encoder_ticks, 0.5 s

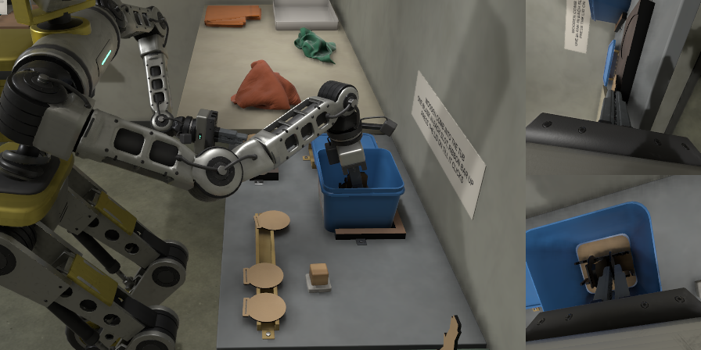R joints 61 -1 -44 58 30 -93 -143, 600 -35 85, 27 1 -96, 0 -100 -1, 6. L joints 33 73 -105 122 -73 -70 -139, 358 273 34, 98 -14 -13, -13 2 -99, 1. Torso joints 268. Base. Camera 382 -999 716, 2 85 -53, 100 -2 0
2739,2038,1543,2704,2388,992,422,6,2420,2879,853,3431,1219,1252,461,1,268,0,0,2048

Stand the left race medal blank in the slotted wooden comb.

2761,2038,1551,2718,2398,959,425,8,2435,2904,869,3485,1260,1265,431,0,268,0,0,2048
